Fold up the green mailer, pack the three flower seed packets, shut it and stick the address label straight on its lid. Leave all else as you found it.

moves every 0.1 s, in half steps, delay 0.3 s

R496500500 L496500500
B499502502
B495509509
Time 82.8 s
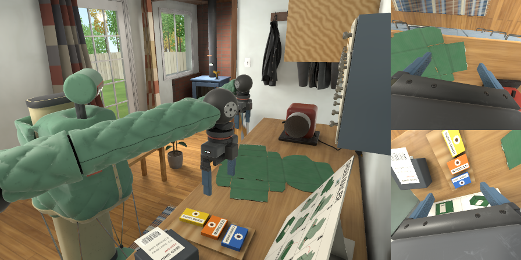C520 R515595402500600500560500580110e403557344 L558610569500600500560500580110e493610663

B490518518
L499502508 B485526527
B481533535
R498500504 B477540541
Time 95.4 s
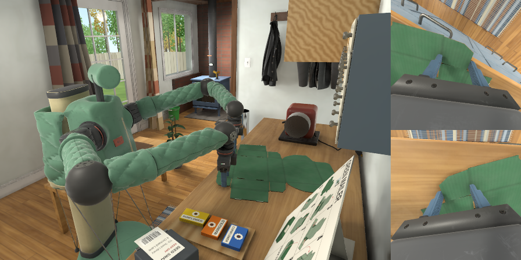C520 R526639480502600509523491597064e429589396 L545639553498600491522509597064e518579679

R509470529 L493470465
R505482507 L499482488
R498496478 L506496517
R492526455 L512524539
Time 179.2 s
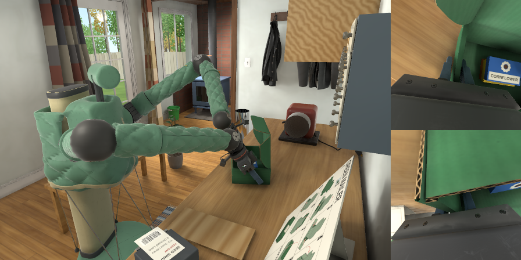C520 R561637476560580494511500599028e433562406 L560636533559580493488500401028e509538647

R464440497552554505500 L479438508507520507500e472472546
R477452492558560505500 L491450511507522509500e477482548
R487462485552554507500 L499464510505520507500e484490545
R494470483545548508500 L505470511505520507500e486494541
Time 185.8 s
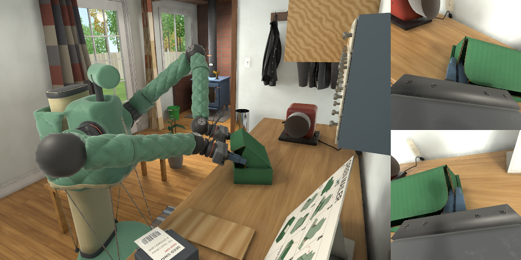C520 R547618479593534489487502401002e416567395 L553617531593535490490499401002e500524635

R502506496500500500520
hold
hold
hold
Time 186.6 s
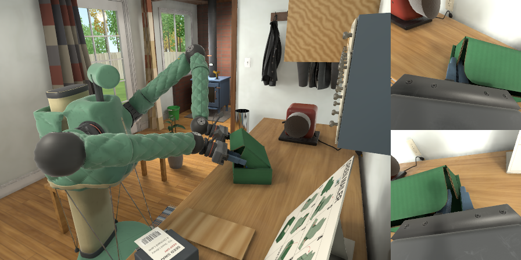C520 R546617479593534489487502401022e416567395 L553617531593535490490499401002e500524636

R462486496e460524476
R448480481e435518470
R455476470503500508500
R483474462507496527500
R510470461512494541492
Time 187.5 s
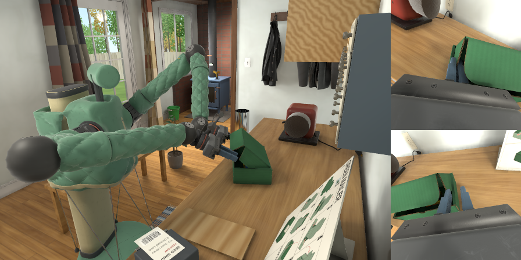C520 R537609472587549492489505401022e402566390 L553617531593535490490499401002e500524636

R543454532518492564492e596480545
R539470556517490570500e612462567
R531484575517490570500 L502506500500500500500
R524500585516492566500
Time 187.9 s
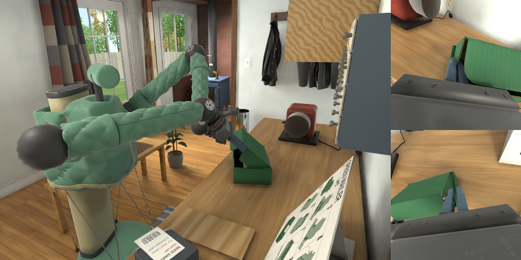C520 R544599472564577503491512401008e410561395 L553617531593535490490499401002e500524636

R524508585514492562500 L502504498
R521528574508494539500
R518544566e549498539
R510546547
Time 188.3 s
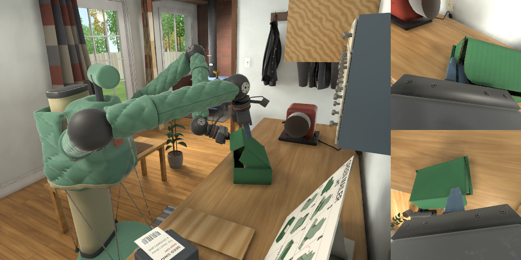C520 R550594486520597517490519402000e435555411 L553618531593535490490499401002e500524635

R505538531 L500504498500500502520
R503524512
R504512502
R502506498
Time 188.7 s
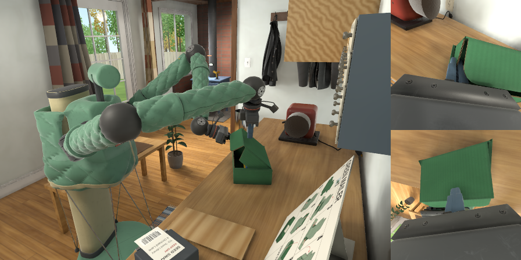C520 R554600500502598521489521403000e449556420 L553617531593535490490499401002e500524635

L500502496
L486496499
L464488503e480476504
L435490506e474470500
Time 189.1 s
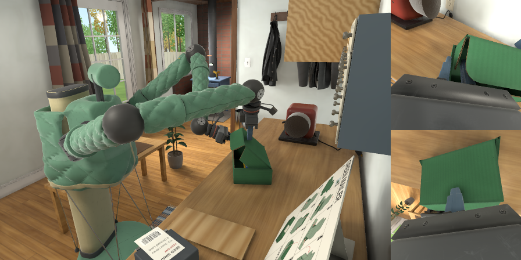C520 R554603502503598521489521403000e450557421 L553618531593535490490499401022e500524636

L415498506500500500506e475470492
L417500488e476474476
L429488465502500500517e476474458
L456468440e472472451
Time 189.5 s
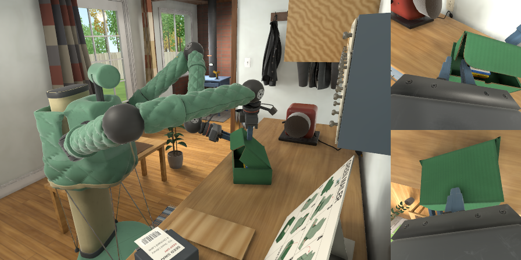C520 R554603502503598521489521403000e450557421 L543615532593535490490499401022e498521636

L483450424502500500511e470470455
L518446421e475478464
L539450425e485488470
L544464442500502500500e494494479
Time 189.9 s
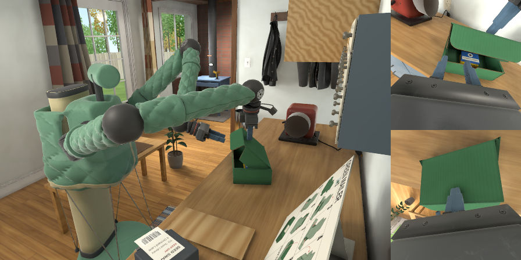C520 R554603502503598521489521403000e450557421 L530610524593535490490499401049e494516628

L538478457e495496485
L524490478e496496496
hold
hold
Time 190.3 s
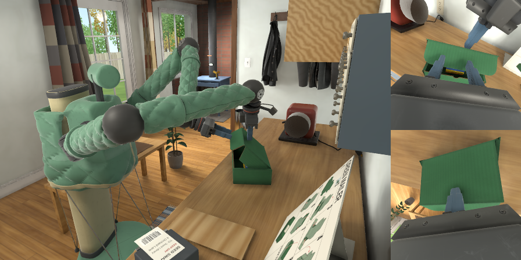C520 R554603502503598521489521403000e450557421 L537600511593535490489500401050e491514621

hold
hold
hold
R498508498 L504528498
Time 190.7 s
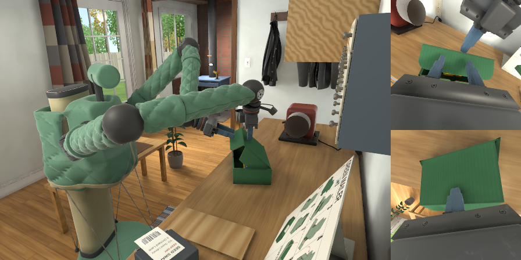C520 R554603502503598521489521403000e450557421 L539599509593535490489500401050e492515620

R492512499500502500500 L508550499
R490516499 L512558497e514518483
R492518499 L515548495
R488520501 L511544495
R488524501 L506542497
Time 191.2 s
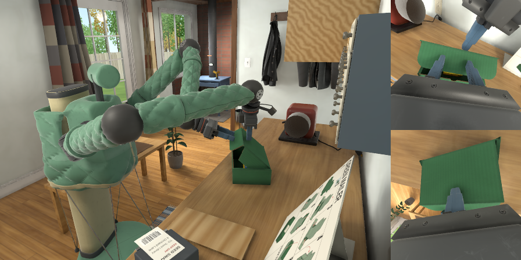C520 R553603502503598521489521403000e449557420 L539604509593535490489500401050e494517619

R492518499 L502528498
L504512498
hold
L504504498
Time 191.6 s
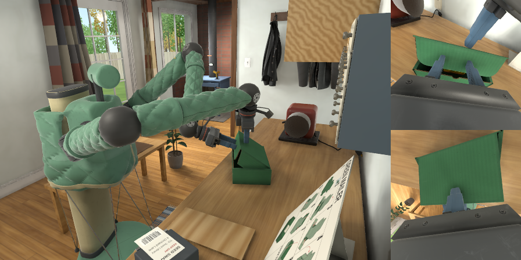C520 R550607502503598521488521403000e448558419 L541613509593535490489500401050e497522615

hold
R500506498
R498508498500500502500 L504508498500502500500
R494514499 L504516498e494494497
R490524499 L500528500
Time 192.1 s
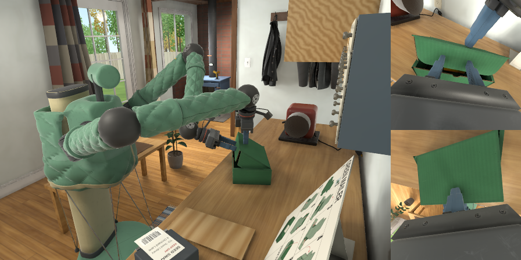C520 R550607502503598521489521403000e448558418 L541614509593535489489500401050e498522615

R486534499 L492534497
R486542499 L488534499
R486548499 L486526501
R488550499e489504489 L485510509
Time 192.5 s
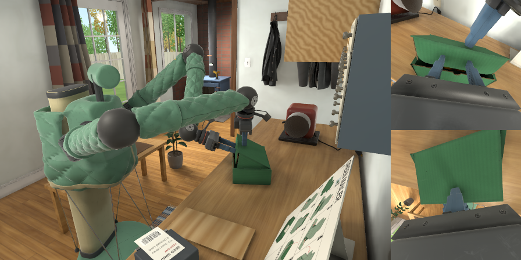C520 R548610502503598520488521403000e447559418 L540617509593535488488500401050e498523614

R492552499 L480496516
R496546500 L473486526e480470520
R498540500 L467482533
R500524500 L465478535
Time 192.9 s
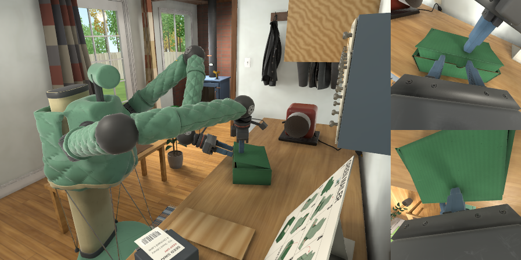C520 R546619503503598521488521403000e446562415 L537620510593535489488500401050e499525613

L465480535
R504498498 L471484527e477474526
R505484494 L480492518e478476516
R507466493 L491496507e485484507
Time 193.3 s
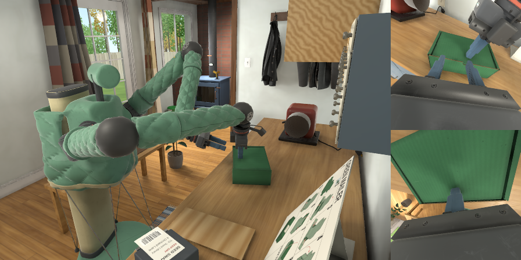C520 R545625503503598520488521403000e446564414 L529616517593535488488500401050e496520618

R507456491
R505472494
hold
R502502498
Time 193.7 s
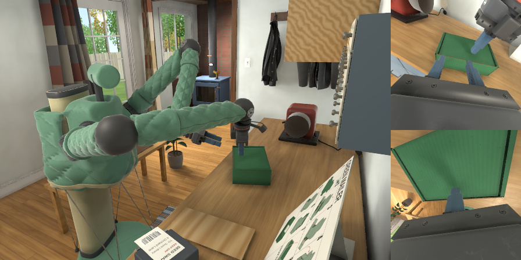C520 R546619502503598521488521403000e446563415 L526613521593535488488500401050e493516622

hold
L502504498
hold
R502502498
hold
R502502500
hold
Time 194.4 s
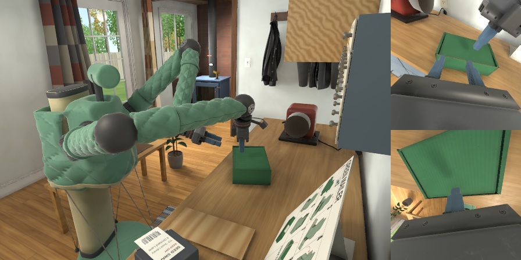C520 R546617502503598520488521403000e446561415 L526613521593535489488500401050e493516622

hold
hold
R495498471500500500510 L516496504503500514500
R487490443500500500509 L533488509505500529495
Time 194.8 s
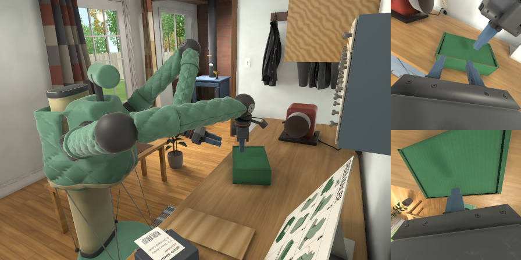C520 R546616502503598520488521403000e446561415 L526613521593535489488500401050e494516622

R478482410496496496500 L555482513508500547500e505504595
R468478392491490491503 L569482509508500561493e511516595
R451480385482484482500 L580486500508500567500e525534577
R437486385472478477510 L583492490508500569497e538550546
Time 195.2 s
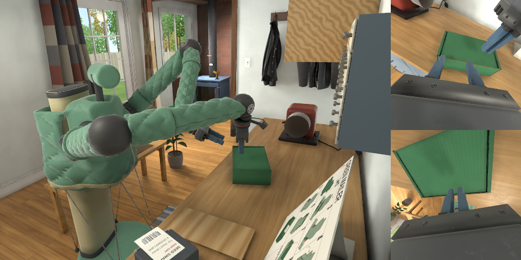C520 R544614494503598520489520403010e442562412 L530611522587547490488501401050e494517628

R424492394468476477500 L584500484508500569500
R415496400466474477505e375508444 L584502480508502569497
R409496403466474479500e367518445 L586504480508502569500
R407498405464476480505e368530449 L580504481508500565500
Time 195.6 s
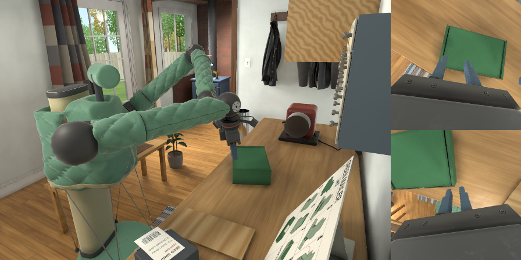C520 R533610471515599507503506400018e424562401 L546608522556583494488501401040e500524643

R407498405462476482500e368542453 L564506484507500553500
R410498407461476484505e369552459 L543504488505502537500
R408498409461478486500e369564465 L523502494502500518500
R408496411461478488505e370576472
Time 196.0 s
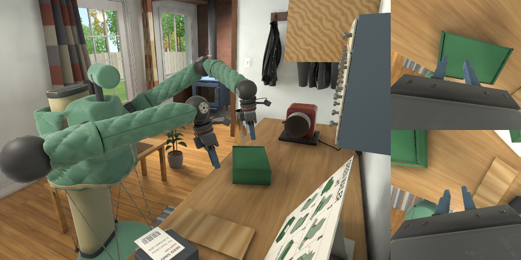C520 R513609451531594486520479404028e398567389 L563608519511599499488500401037e512542637

R406496407459480488500e366590477
R409498405457480490505e365602485
R410500407457482492500 L504506500
R411500405455484492506
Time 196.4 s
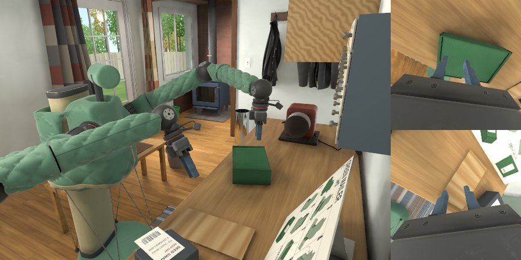C520 R494607432545583467532451419038e372580382 L567608518499600500488500401037e516548630

R412498407456486494500
R409500405456486496505
R419512404466490497500e377632545
R434526409478496498500e397620546
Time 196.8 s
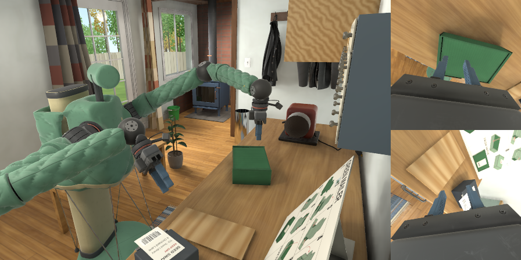C520 R475606413556567450536427442049e345602380 L567608518499600500488500401037e516548630

R469540429488498499500e432580538
R504544460e468536519
R516528483
R508516497500502500503
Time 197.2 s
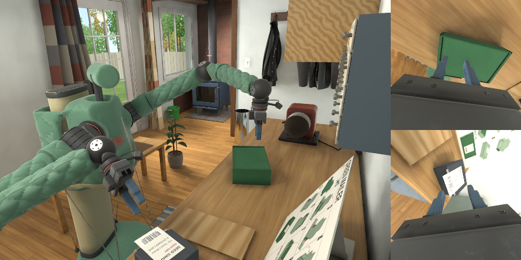C520 R458609394560554441537416462054e320628388 L567608518499600500488500401037e516548630

hold
R504502502
hold
hold
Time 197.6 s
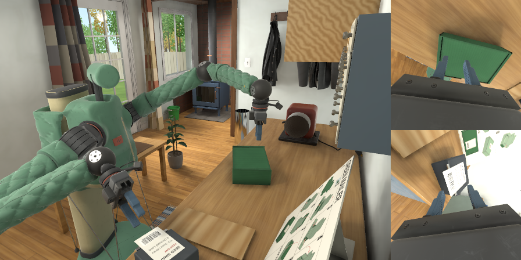C520 R460614390560553440537415462055e317632390 L567608517499600500488500401037e516548630

hold
hold
hold
R504500504 L504504502
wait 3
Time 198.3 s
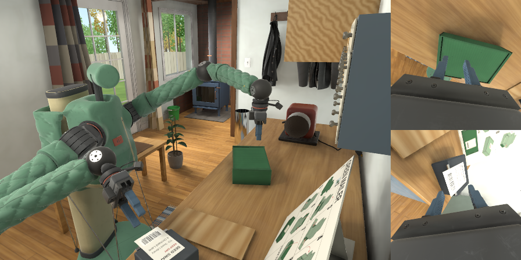C520 R460614390560553440537415462057e317631390 L567608518499600500488500401037e516548630

R517516492
R530528481
R535532475
R528526477
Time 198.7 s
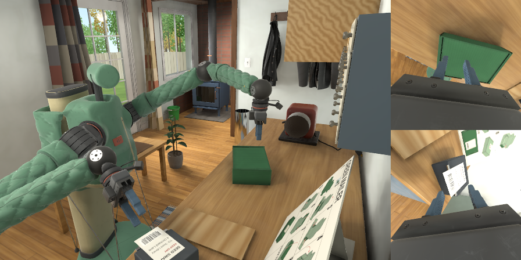C520 R460613391560553440537415462057e318631389 L567608518499600500488500401037e516548630

R520518484 L502502502
R513510491
R506504497
hold
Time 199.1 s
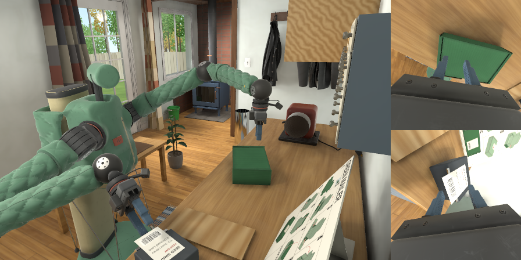C520 R466619386560553440537415462057e319628388 L567608518499600500488500401037e516548630

hold
R504502502500500500460
R504502502500500500460e496516504
R502502502500500500460
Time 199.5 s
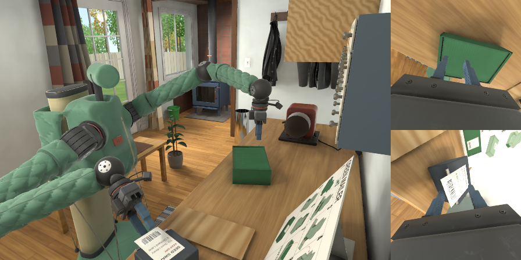C520 R467620385560553440537415462057e320628388 L567608518499600500488500401037e516548631

R502502500500500500460
R502502500500500500468
hold
hold
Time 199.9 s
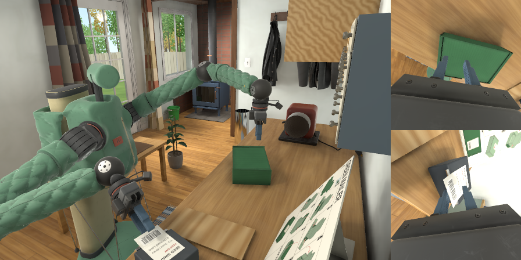C520 R467620385560553440537415462021e320629388 L567608518499600500488500401037e516548631

hold
hold
hold
R500480504
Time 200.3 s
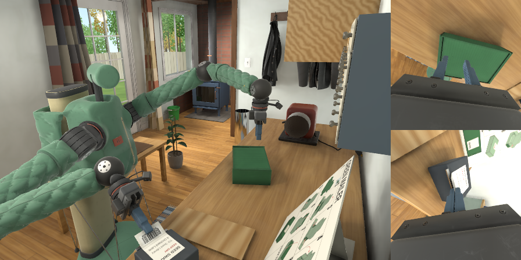C520 R467620385560553440537415462000e320629388 L567608518499600500488500401037e516548631

R495452510
R492418517
R495402528e527480487
R521414552498496500500
R549446573498490500500 L504504500
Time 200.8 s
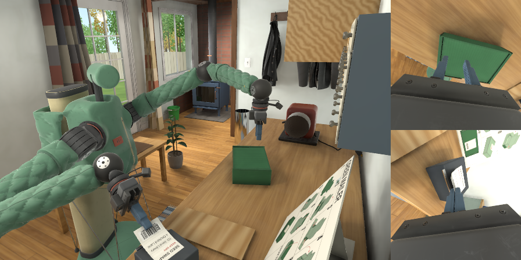C520 R466615385560553440537415462000e321627388 L567608518499600500488500401037e516548631

R574476587498486498500
R580498588500484496500
R584504590498482496500
R586506593498480496500
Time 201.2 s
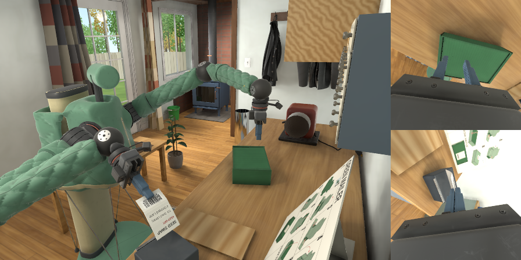C520 R470598395563552442538415464000e330618383 L567608518499600500488500401037e516549630

R582508592498480496500e565432494
R584506592498480496500e573428497
R584502592498480496500
R584510592498480496500
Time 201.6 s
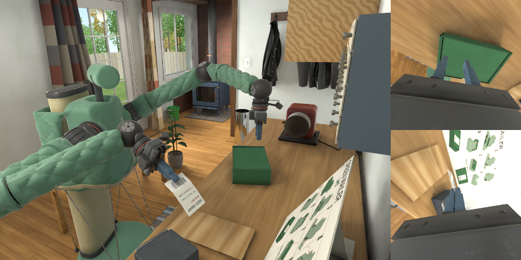C520 R486598414570550450540413470000e345603380 L567608518499600500488500401037e516549630

R582508590499480494500e580444508
R584506590497480494500e583440512
R582504590497480494500e585444516
R584504592497480494500e588446520
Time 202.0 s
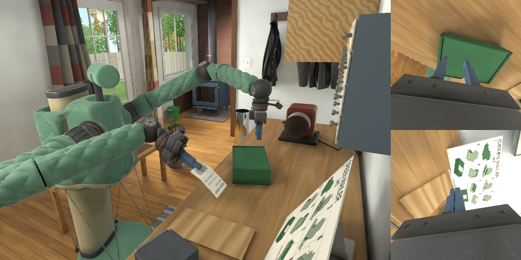C520 R503598433578547459541412476000e363588380 L567608518499600500488500401037e516548630

R584508592499480494500e592454525
R584508590499482494500e592460527
R580508590497482494500e591466531
R579508596497480492500e593470535
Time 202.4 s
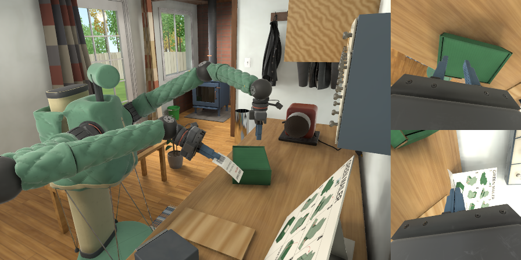C520 R520599452585543470540410484000e383575384 L567608518499600500488500401037e516548631

R567514599497480492500e585476534
R556520604497482492500e587480538
R544524611499488494500e594482545
R536526608498494498500e596482551
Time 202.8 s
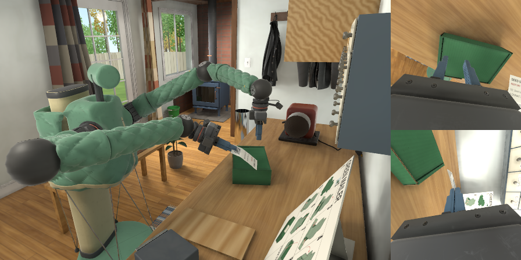C520 R537600472590538480537408491000e404568391 L567608518499600500488500401037e516548631

R526522587e578480548
R518520562e555486535
R509510529e525492516
Re506496505
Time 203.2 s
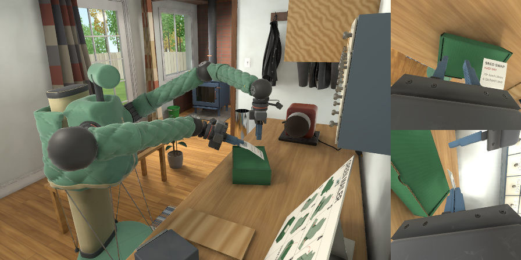C520 R546604494593534488534406496000e425564400 L567608518499600500488500401037e516548631

hold
hold
hold
hold
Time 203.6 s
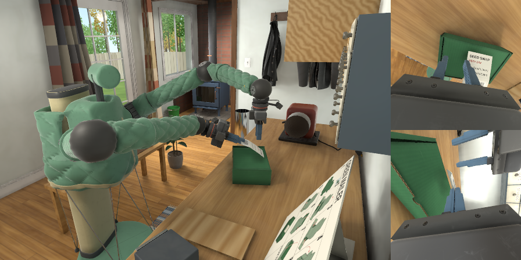C520 R549606503593534488534406496000e433563405 L567608518499600500488500401037e516548631

R500506496
R501506494
R501506494
hold
hold
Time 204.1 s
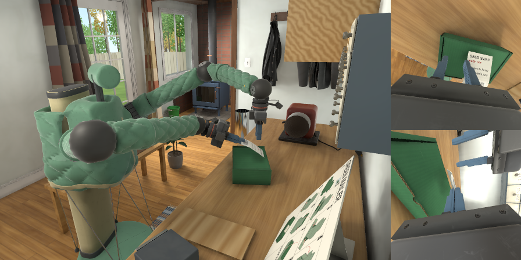C520 R549606502593534488534406496000e433563405 L567608518499600500488500401037e516548631

hold
R500524498 L497514466
R498546498 L492522435
R496554496e506520497 L490534419
R492548495e502514496 L491538425
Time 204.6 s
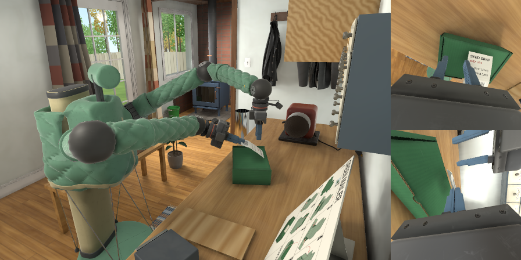C520 R548607502593534488534406496000e432563405 L567608518499600500488500401037e516548631

R490538501e502510496 L493554449
R490530501e500510496 L495564471
R496518502e498504498 L499564488
R500510500502500500516 L500548496500502500500
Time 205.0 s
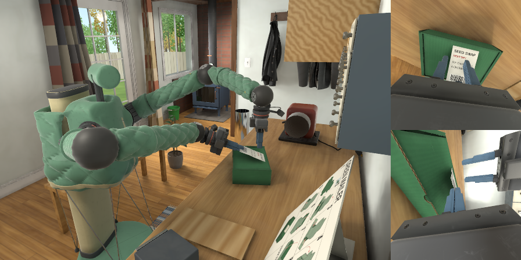C520 R547616502593534488534406496000e434568404 L565614504499600500488500401037e517552618

L502526498
R502504498500500500500
hold
R500502500
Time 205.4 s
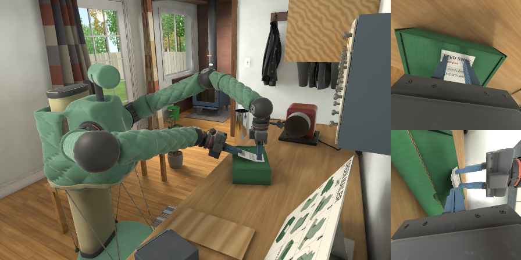C520 R546619502593534488534406496001e435570404 L564624501499600500487500401037e518556615

R486498501
R470490499
R446482493e458484480
R433478484e440482472 L500514498
